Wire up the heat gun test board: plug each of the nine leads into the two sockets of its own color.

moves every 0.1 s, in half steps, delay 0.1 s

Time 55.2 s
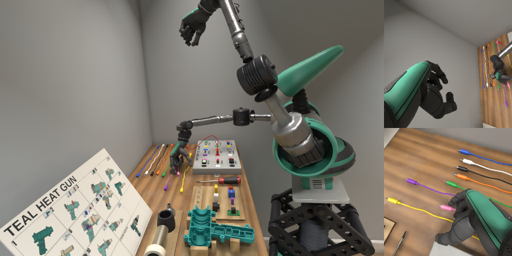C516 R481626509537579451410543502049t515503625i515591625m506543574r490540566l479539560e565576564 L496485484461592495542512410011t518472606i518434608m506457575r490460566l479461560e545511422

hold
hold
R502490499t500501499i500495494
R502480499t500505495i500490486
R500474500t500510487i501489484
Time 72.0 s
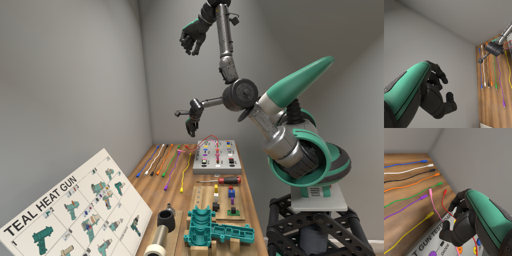C516 R490602562503600504473497596012t518528606i518566608m506543574r490540567l478539559e574553572 L496493484462592495542512410011t518472606i518434608m506457575r490460566l479461560e535527434

R463514534496534521500
R465516533496534521500e483514488
R467516532499534521500e483512485
R469518532499534521500e478516485
R468522531501534520500e478520482
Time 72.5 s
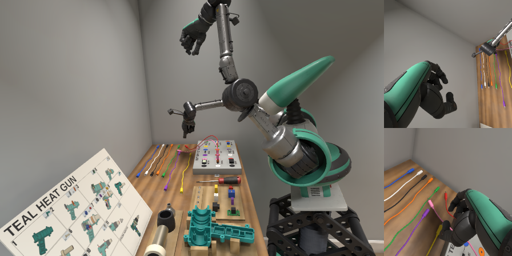C516 R480606570485599502503498600012t518528606i518566608m506543574r490540567l478539559e569557569 L496493484462592495542512410011t518472606i518434608m506457575r490460566l479461560e535527434

R470524529502534522500
R470526527503534520500
R473526524503536520500
R475528523506536521500
R478532520508534519500
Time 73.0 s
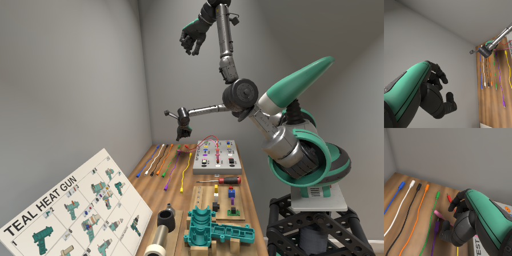C516 R472613577470595512534499594012t518528606i518566608m506543574r490540567l478539559e562564563 L496493484462592495542512410011t518472606i518434608m506457575r490460566l479461560e535527434

R479536519508534519500
R482538517509534518500
R486536511511532517500
R492522506506520511500
hold
